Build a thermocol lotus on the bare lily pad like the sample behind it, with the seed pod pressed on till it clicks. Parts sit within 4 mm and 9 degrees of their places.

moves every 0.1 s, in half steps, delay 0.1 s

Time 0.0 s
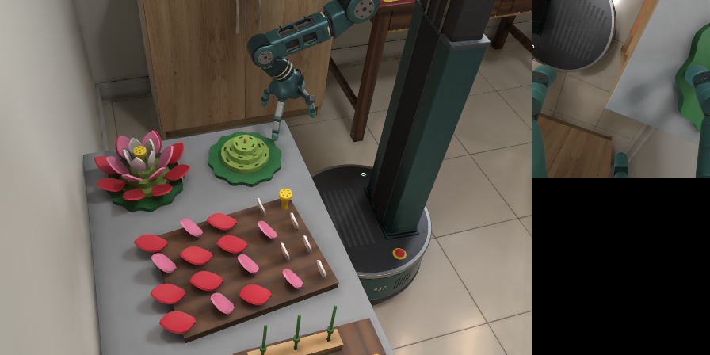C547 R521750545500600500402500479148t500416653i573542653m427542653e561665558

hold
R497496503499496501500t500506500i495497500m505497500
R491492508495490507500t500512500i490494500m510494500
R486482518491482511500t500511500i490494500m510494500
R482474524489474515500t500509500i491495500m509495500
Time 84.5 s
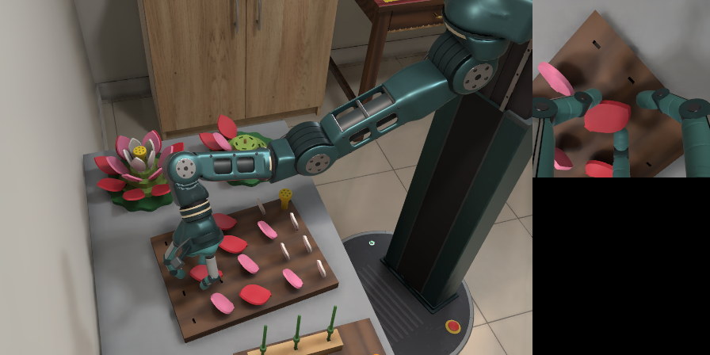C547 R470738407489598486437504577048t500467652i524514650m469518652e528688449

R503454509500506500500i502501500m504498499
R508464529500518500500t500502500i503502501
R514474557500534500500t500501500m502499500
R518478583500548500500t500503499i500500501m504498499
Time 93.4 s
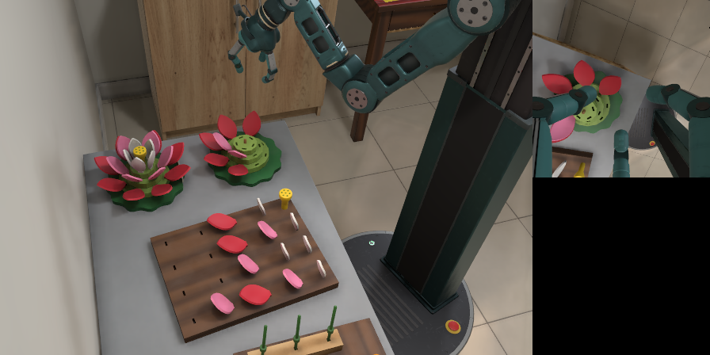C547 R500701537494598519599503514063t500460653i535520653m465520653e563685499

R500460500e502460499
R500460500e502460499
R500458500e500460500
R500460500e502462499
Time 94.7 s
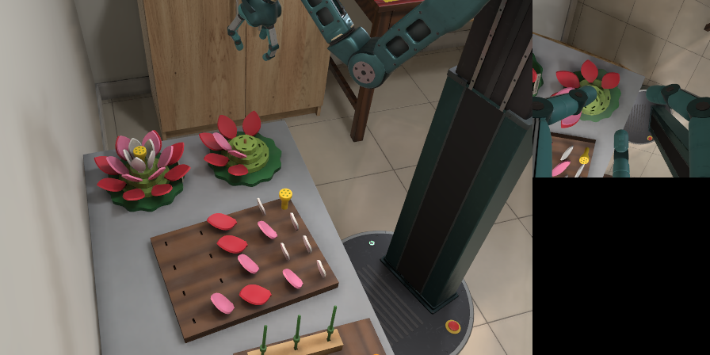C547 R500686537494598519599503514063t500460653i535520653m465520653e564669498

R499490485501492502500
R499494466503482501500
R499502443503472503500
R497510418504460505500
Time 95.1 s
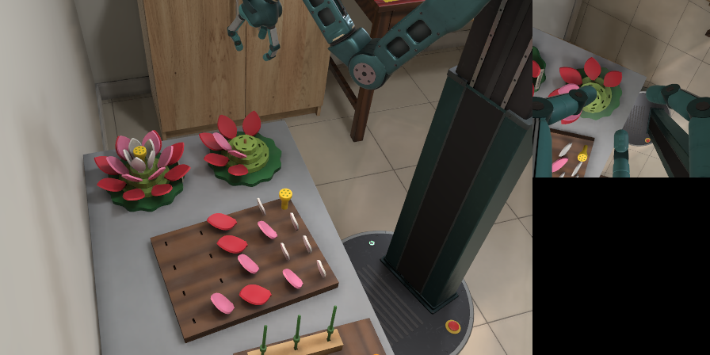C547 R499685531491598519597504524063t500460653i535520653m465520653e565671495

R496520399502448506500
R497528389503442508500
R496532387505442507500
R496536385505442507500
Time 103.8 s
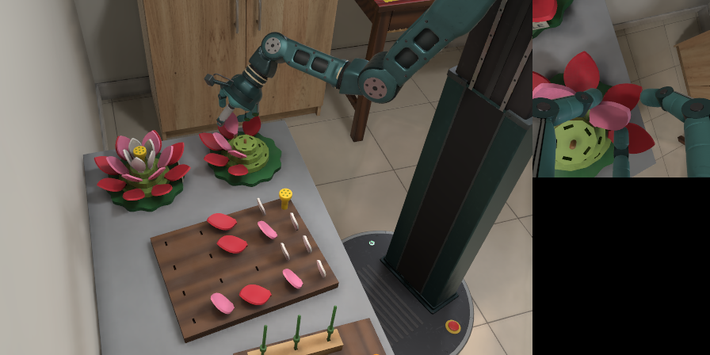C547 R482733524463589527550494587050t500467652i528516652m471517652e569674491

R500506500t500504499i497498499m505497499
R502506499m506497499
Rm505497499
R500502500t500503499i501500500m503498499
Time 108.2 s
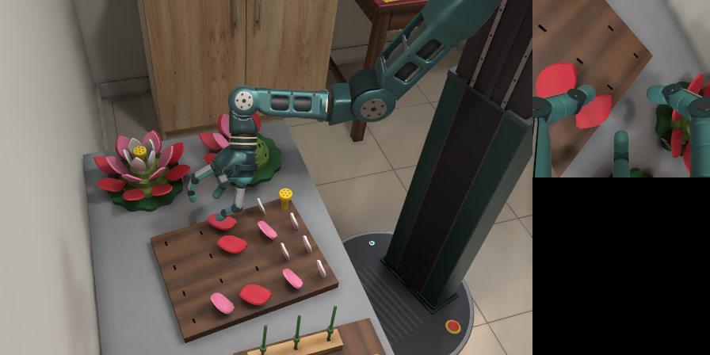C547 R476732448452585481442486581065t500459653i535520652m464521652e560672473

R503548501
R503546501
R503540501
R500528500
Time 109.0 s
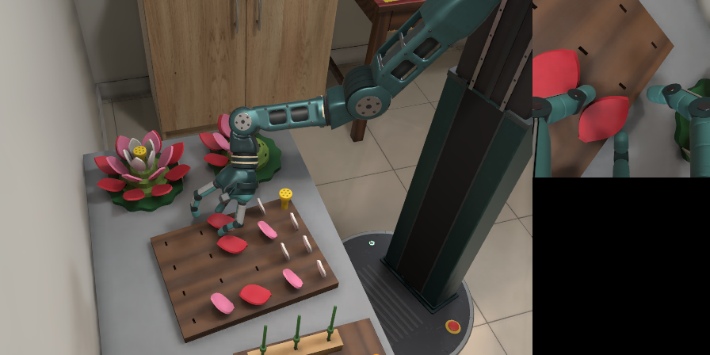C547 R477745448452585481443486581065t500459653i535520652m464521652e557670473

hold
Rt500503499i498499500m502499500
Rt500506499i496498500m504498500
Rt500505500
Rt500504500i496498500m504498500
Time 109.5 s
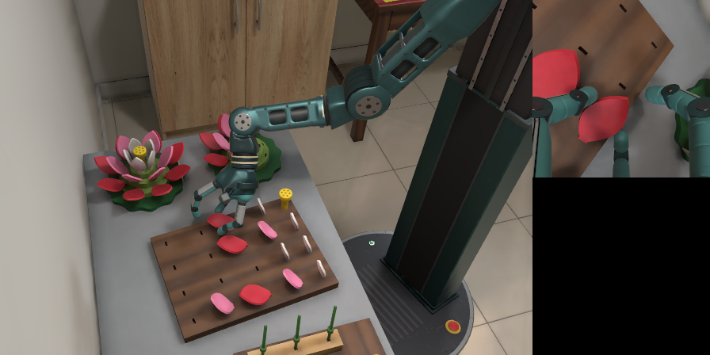C547 R477745448452585481443486581059t500463652i533519652m467519652e557670473

Rt500500501i499500500m501499500
Rt500503499i496498499m505497499
Rt500505498i494497498m507496498
R503498501t500507498i493496498m508495498
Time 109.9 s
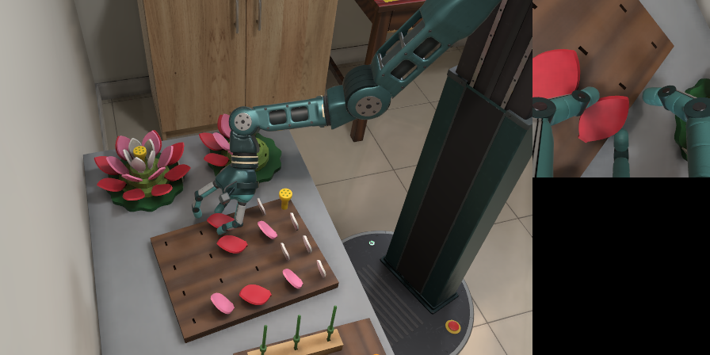C547 R477745448452585481443486581054t500464652i529517651m468518652e557670473

R503492501
R503486501
R503478501
R502470499
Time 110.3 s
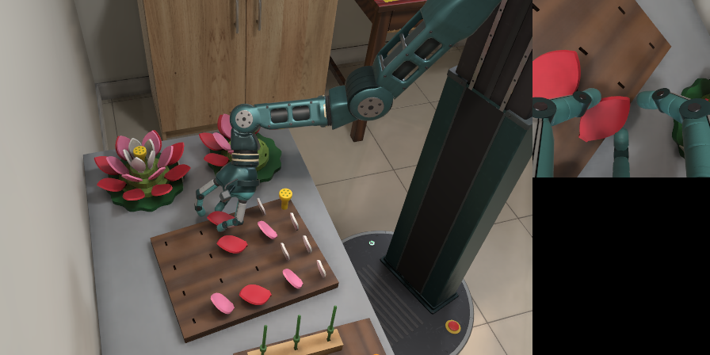C547 R478742448452585481443486581048t500466652i524514650m469518652e559671473

R500462500
R502452506504494505500
R507446514508488512500t500506499i499499500m507496498
R516446526514478523500
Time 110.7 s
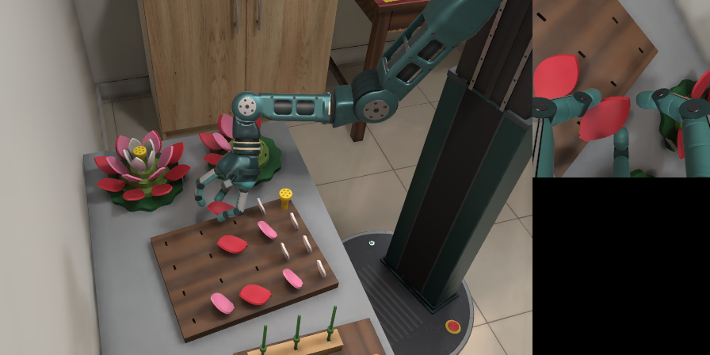C547 R478731450449584481440481578047t500467652i524514650m470517652e563673473

R521450537520466531500
R523460543525458536500t500504499i501500501m505497499
R525468546527454535500t500502499i502501501m504498499
R523476547528452532500t500501500i503502501m503498500
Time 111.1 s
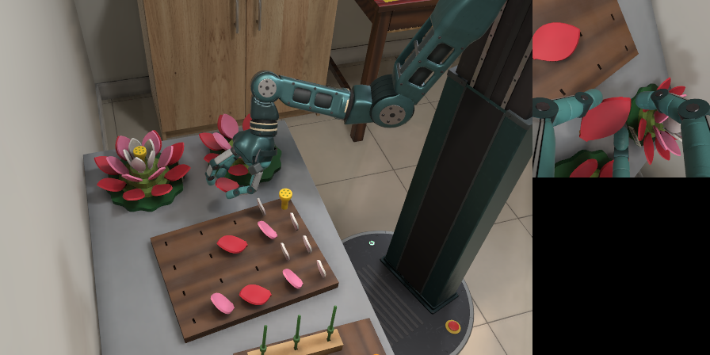C547 R483722459435573477429453552047t500467652i524514651m470517652e573678475

R523482547530452532500i503502501m502499500
R523484547530450530500t500501500
R523486547530448525500t500501500i502501501m501499500
R523488547531446521500
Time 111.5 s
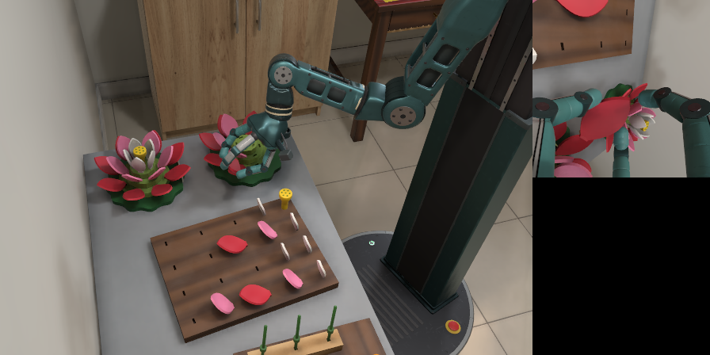C547 R488718469431564466430429511050t500467652i527516652m470517652e579679477

R523490547532446518500i502501500
R521492548531444517500t500501500
R520494546532444512500m501499500
R520494546533444510500
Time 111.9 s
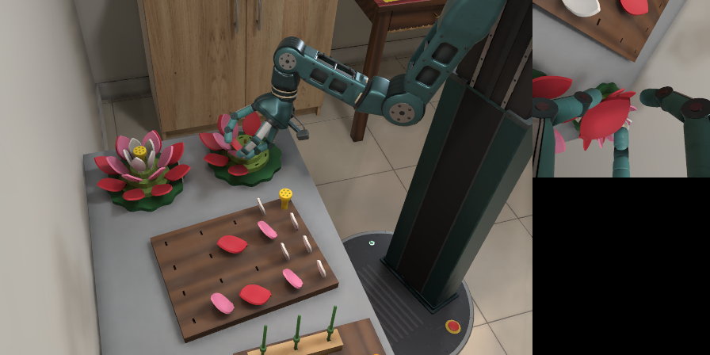C547 R493716479440565454444424466051t500466653i529516652m470518653e579679480

R520496546532444508500
R520496544533444503500
R520498544534444501500
R520500544533444497500
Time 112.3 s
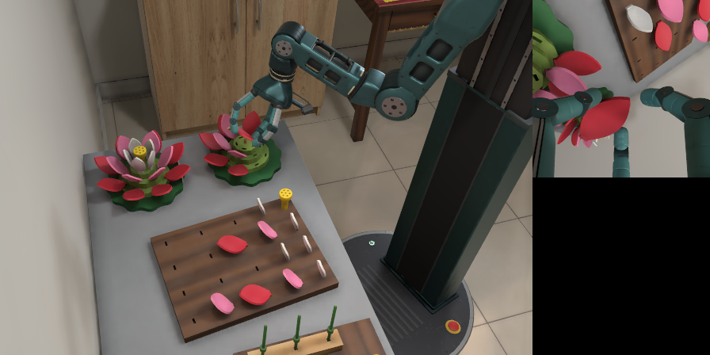C547 R498715489459575449470436429052t500466653i529517652m469518653e576678483

R520502544532442495500
R522504543533444491500
R521504541534446488500
R518506540533446486500
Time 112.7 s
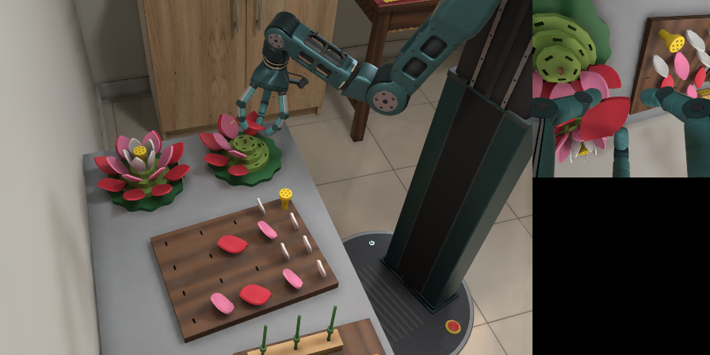C547 R503716499485589457501457410052t500466653i529517652m469518653e571676484

R518510540532446482500
R520512540533446478500
R521514541533448478500
R518518540532450476500
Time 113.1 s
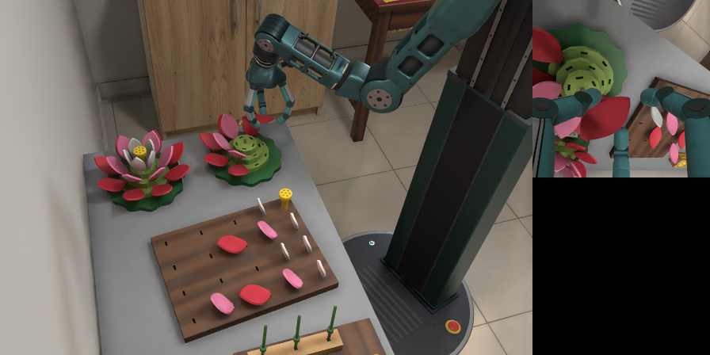C547 R508719509512597479534477409052t500466653i529517652m469518653e568675484

R520522540532450472500
R520526538532454470500
R518530534528458471500
R514534529525464474500
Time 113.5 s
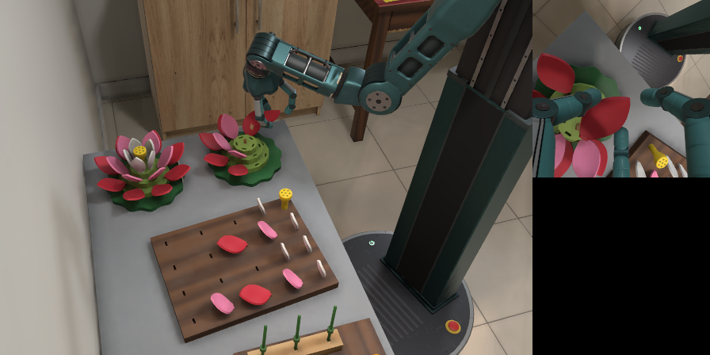C547 R513725519536593510561485422052t500466653i529517652m469518653e567675482

R514538527522470477500
R511542519515478482500
R508544512511484488500
R504534505
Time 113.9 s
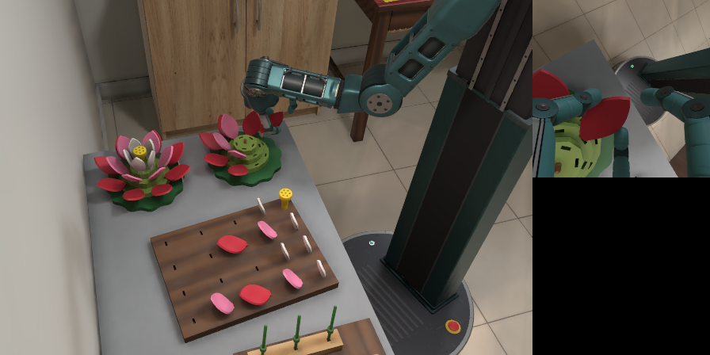C547 R516733524545584529572485432052t500466653i529517652m469518653e566675481

R501522502502498499500
R500510500
hold
hold
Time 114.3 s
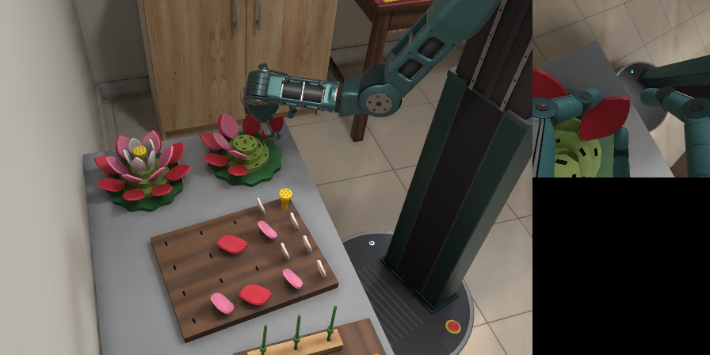C547 R516736524545584530572485433052t500466653i529517652m469518653e566675480

R500506500
R500512500
R501512502
R500508500500498500500
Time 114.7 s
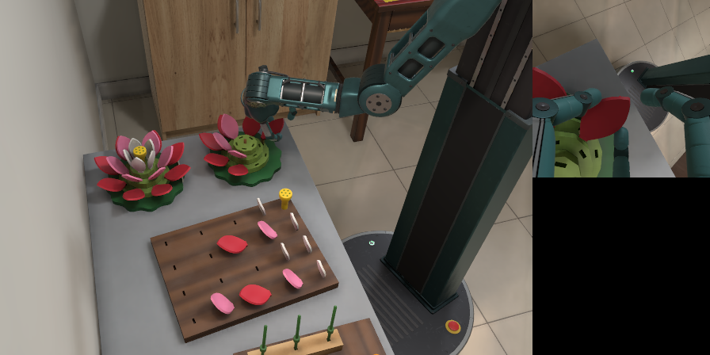C547 R516738524545584530572485433052t500466653i529517652m469518653e566674481

R500506500
R500504500
R500502500
R499502498
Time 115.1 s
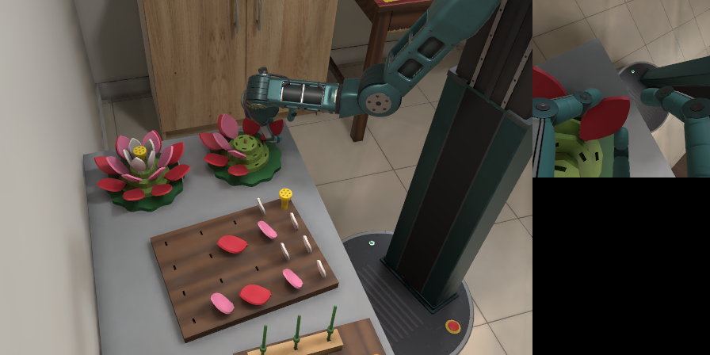C547 R516739524545584530573485433052t500466653i529517652m469518653e566674481

R501502497
R501502497
R500504500
R498504501
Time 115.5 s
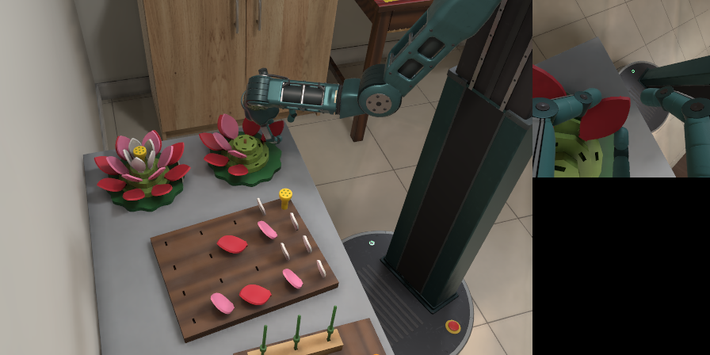C547 R516740524545584530573485433052t500466653i529517652m469518653e566674480

R498502501
hold
hold
R501506502
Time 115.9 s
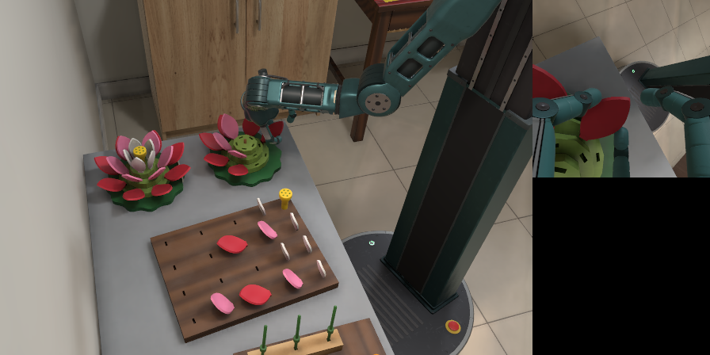C547 R516740524545584530573485433052t500466653i529517652m469518653e566674481

R501510502498502501500
R500510500
R500508500
R500506500
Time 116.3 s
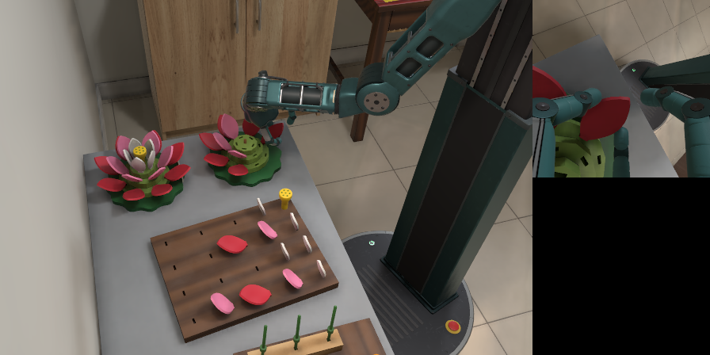C547 R516743524545584529572485433052t500466653i529517652m469518653e565674481

hold
hold
Rt500500499
Rt500501500m501500500
Rt500499500m499500500
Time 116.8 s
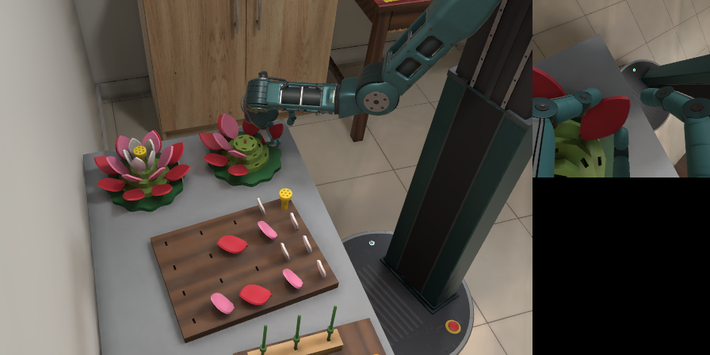C547 R516743524545584529572485433052t500466652i529517652m469518653e565674481

R500496500t500499500i501501500m498501500
R500484500t500498500i502501500m498501500
R499472496t500497500i503502500m497502500
R494466477498504505500t500496500i504502500m496502500
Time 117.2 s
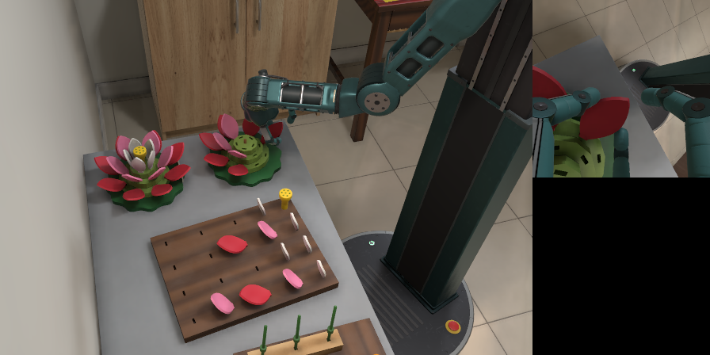C547 R516740524545585529572485433056t500464653i530518652m467519653e566674481

R486464454494510513500t500496500m498501500
R476466426490518520500
R470470402488522526500t500499500i502501501
R466474391487524528500
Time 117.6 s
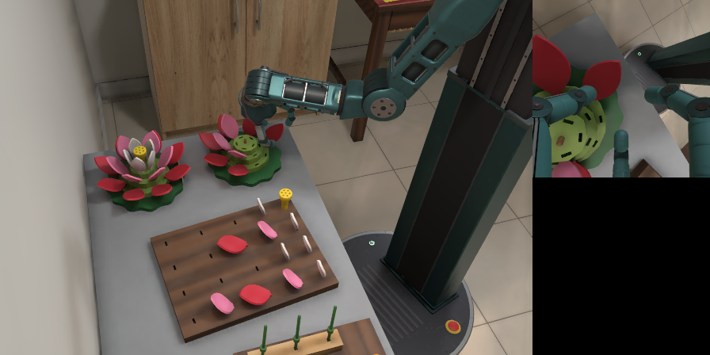C547 R511732508534592519566491425063t500460653i533519652m465520653e568676477

R465478387487526530500
R462480386485526531500
R464484385485526531500
R463486384483526531500
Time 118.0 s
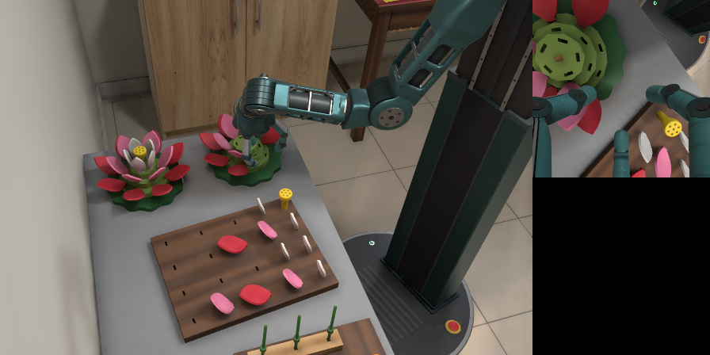C547 R502728483514599504552497415064t500460653i535520653m465520653e569676470

R463490384483526531500
R463492384485526531500
R463496384485526531500
R465498389485524531500
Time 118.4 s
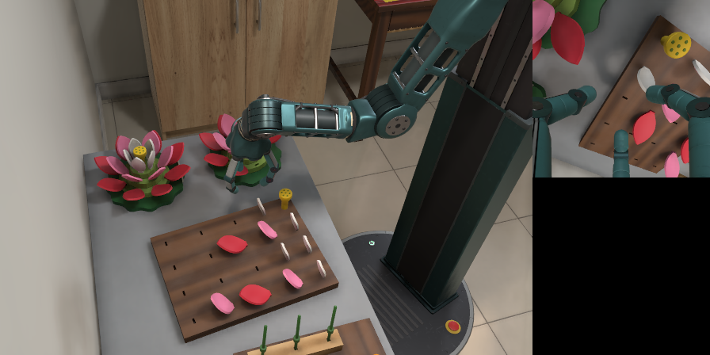C547 R493726456490599493535497406064t500460653i535520653m465520653e568675463

R468500397485524529500
R473504410488520526500
R475508422488518521500
R480512437491514516500
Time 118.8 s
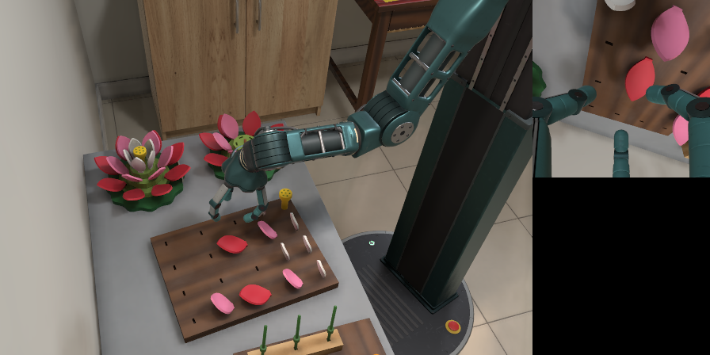C547 R487727436469594488520494402064t500460653i535520653m465520653e567673456

R486514454494510513500
R493514473494506508500
R497514486
R499508496499500503500
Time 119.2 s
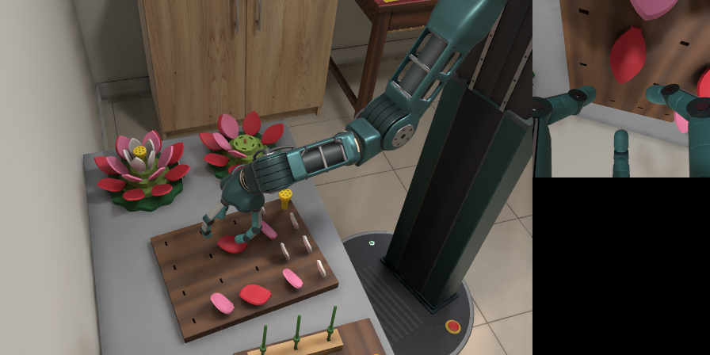C547 R484730429463592486516492402064t500460653i535520653m465520653e566672452

hold
R500500500500500500500
hold
R500502500t500499500i501501500m499500500
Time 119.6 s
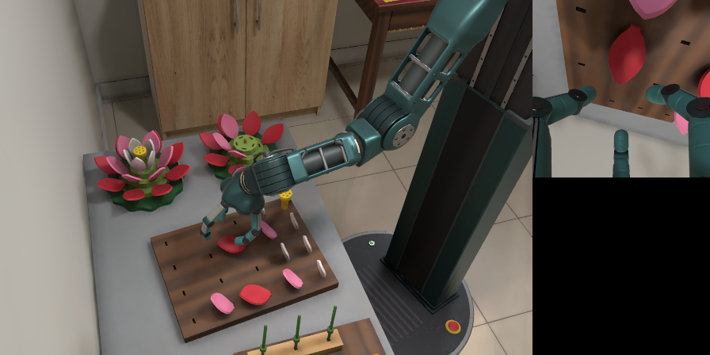C547 R484731429462591486516492402064t500460653i535520653m465520653e566672452

R500510500
R501520502
R501536502
R503548501
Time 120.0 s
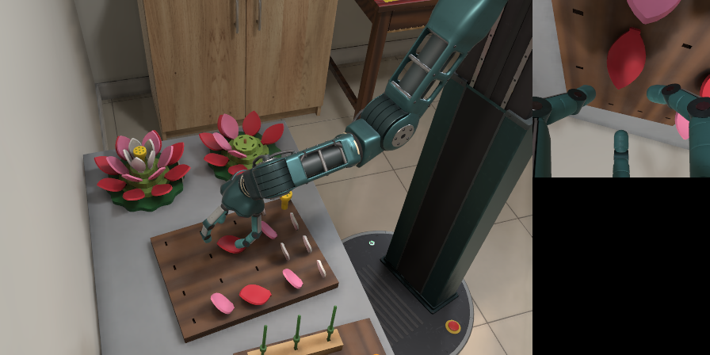C547 R484735429462592486516492402065t500459653i535520653m464521653e565672452

R502548499
R502540499
R503528501
R503518501
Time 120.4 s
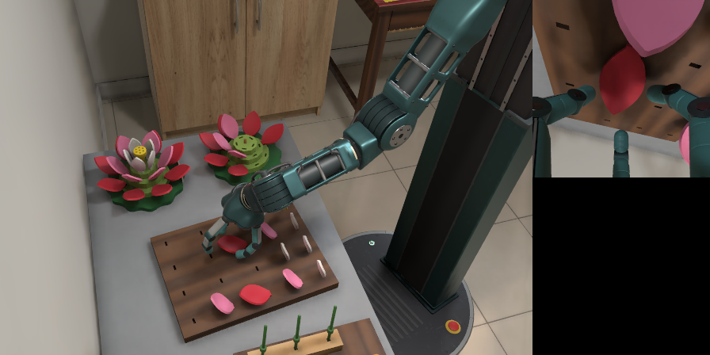C547 R485744429462592486516492402065t500459653i536521653m464521653e564671451

R500508500
hold
R500500500
hold
Rt500503500i497498500m503498500
Rt500505500i495497500m505497500
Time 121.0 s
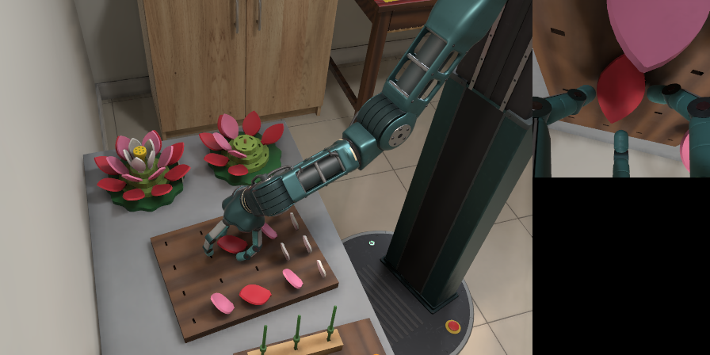C547 R485745429462592486516492402065t500459653i535520653m464521653e564671451

Rt500505500
Rt500502499i498499499m502499499
Rt500504499i494497498m505497498
Rt500505499i493496498m506496498
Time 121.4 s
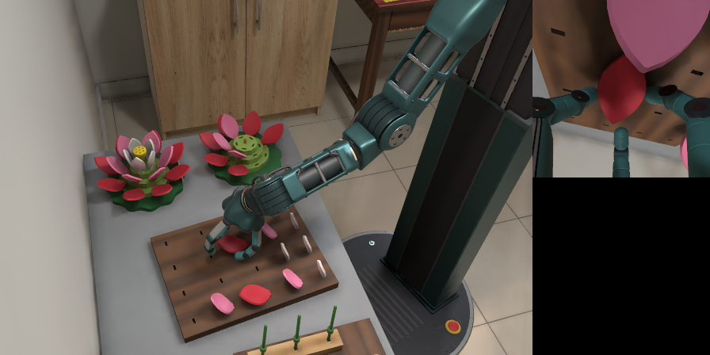C547 R485745429462592486516492402057t500463652i533519653m469518652e564671451

Rt500506499i492496498m506496498
R500496500t500506499
R503492501t500507498i492496498m503498499
R503486501m502499500
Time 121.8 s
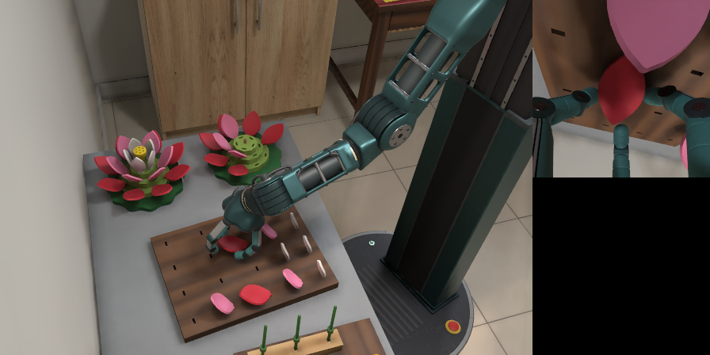C547 R485745429462591486516492402050t500464652i531518652m475514650e564671452

R503478501
R500470500
R500464500500502500500
R501454504496508501500
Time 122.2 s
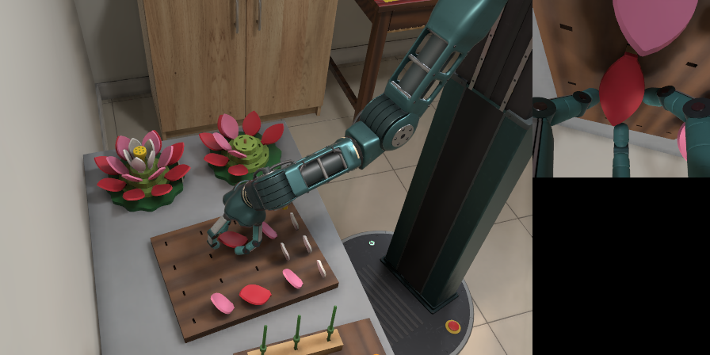C547 R485739429462591486516492402047t500466652i530517652m477513650e566672452

R505448509489516504500
R509450518480530509500
R511454526472542512500
R514462529469548513500
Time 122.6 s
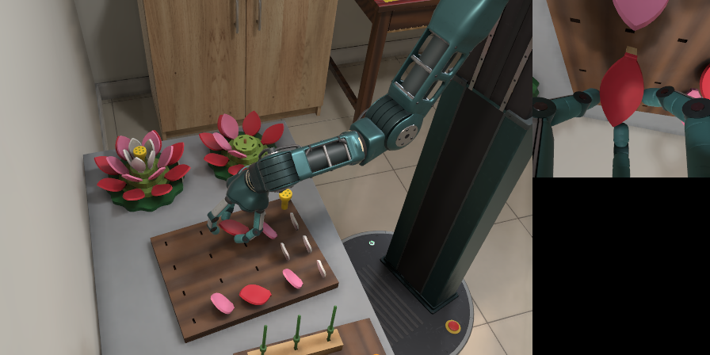C547 R486728432455588483499481402046t500466652i529517652m477513650e571675457

R514470529469552515500t500503500i495497499m499501501
R513476530469554513500i496498499
R512480528469556513500t500502500m498501501
R514484527470556513500t500501500i499499500m497501501
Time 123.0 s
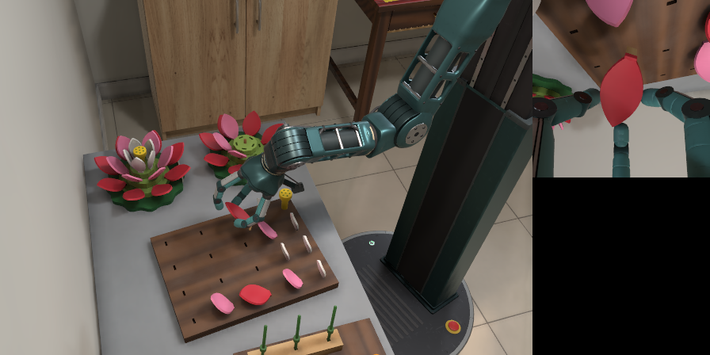C547 R489721438439578484466457417047t500466652i529517652m476514651e577678462

R514486527470556513500m497502500
R514486527472556512500i500499500m497502500
R511488526474558509500t500501500
R511490526474558509500i500499500
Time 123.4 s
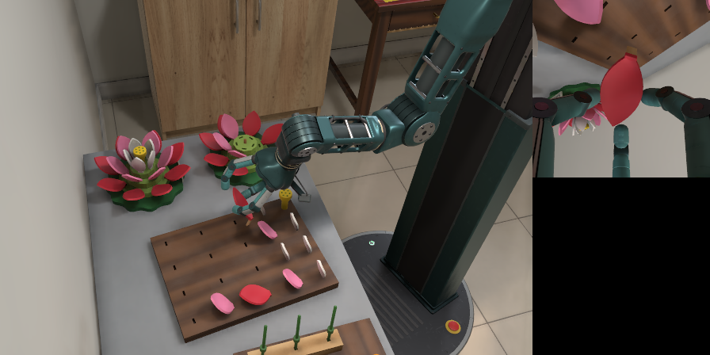C547 R492718445428570498441437449050t500466652i529517652m473516652e582679464

R511490526474558509500
R512492528475558507500t500502499i498499499m501500500
R512494528475560507500t500503499i497498499m502499500
R511494526475560507500
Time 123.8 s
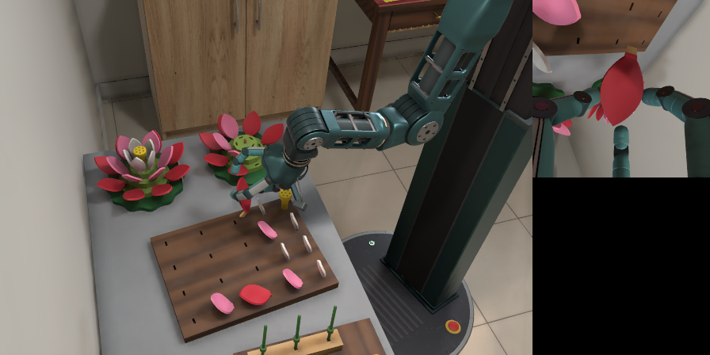C547 R494716451427567517432427492050t500466652i530517652m472516652e583680465

R509494525474560505500t500504499i495497499m503498499
R509494526476560504500i496497499
R510496528477560502500t500503500i497498500m501500500
R509498526475560502500t500502500i498498500m499501501
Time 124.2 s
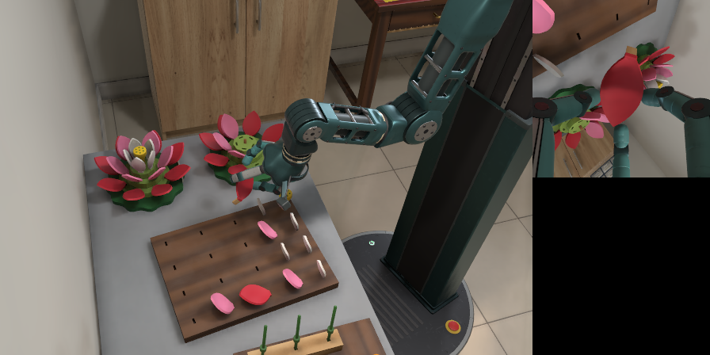C547 R497715457437569536441428536047t500466652i529517652m475514651e582680466

R507498527475560500500i498498500m498501501
R509498526476560498500i498498499
R510498528476560498500t500501499i498499499
R508500529476560498500m499501500
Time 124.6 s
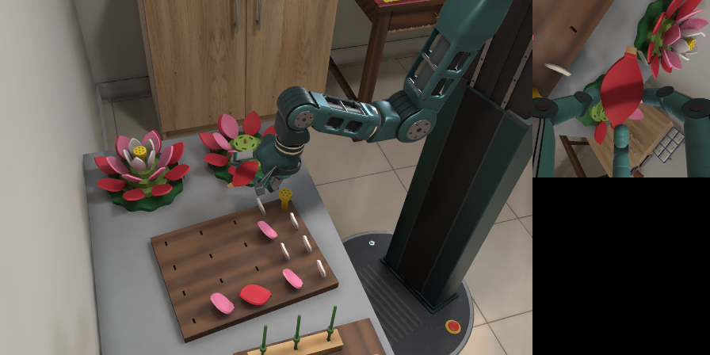C547 R500715463457577547466438571049t500466653i530517653m474515652e578679467

R508500529475558496500i499499500
R508502529475558494500t500501500
R509504531475558494500t500502500i498498500
R509504531475558494500t500503500i496497499m502499500
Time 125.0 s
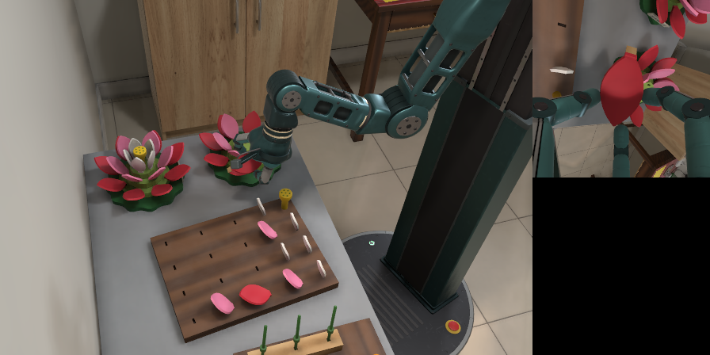C547 R502715470481587545501454589050t500466652i530517653m473516652e574678469

R509504531474558492500
R511508530471558491500i497498499m501499500
R511510532471558491500t500502499i498498499
R509510533471556491500m499501500
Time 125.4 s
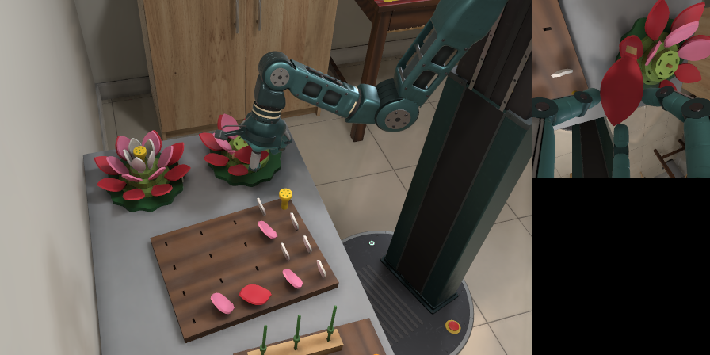C547 R505717476504596529539472588048t500466653i529517653m474515652e572677474

R509514533471556489500i498499499
R511518532468556488500
R512520534468554488500t500501500m499501500
R511524532470550487500i498499500
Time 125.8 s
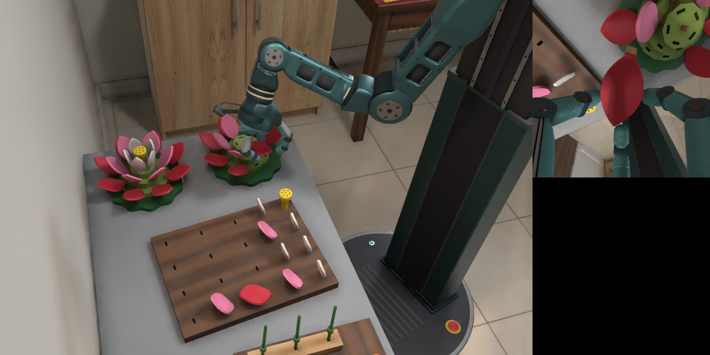C547 R508721482519598500571486569049t500466652i530517652m473515652e571677480

R511530530470546487500
R509536526473540488500
R508540523476534492500
R506544517483524495500
